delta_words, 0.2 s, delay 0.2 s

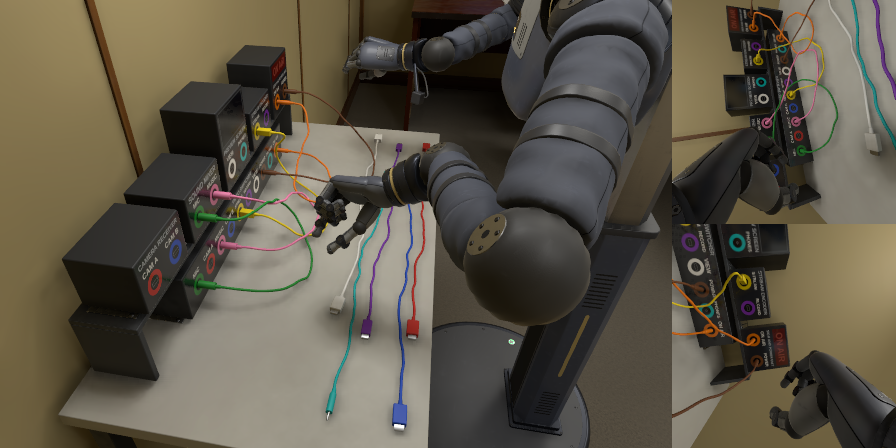R 46 444 1183, -43 58 69, -89 -41 -21, 17, tips 15 25 124, 15 70 125, 6 44 74, -10 40 66, -22 39 59. L -17 497 602, -64 66 -40, 52 -1 -85, 17, tips 15 -24 124, 15 -69 125, 7 -43 74, -10 -40 66, -21 -39 60. Base. Camera 673, 0 61 79, 100 0 0

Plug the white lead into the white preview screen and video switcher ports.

R right 58 down 45 away 21 tipaway 2 cw 7 tipright 19 open 1t500500500i500500500m500500500r500501499l500500500 L right 0 open 1t500500500i500500501m500500500r500500500l500499499 B500500500
